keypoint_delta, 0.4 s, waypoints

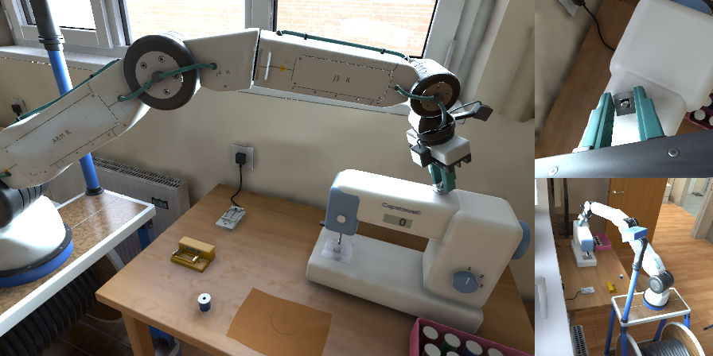R 379 307 554, 47 87 12, 25 0 -97, 23. Camera 611, 2 49 87, 100 -4 0

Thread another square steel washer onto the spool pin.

R499508500506500478495500523
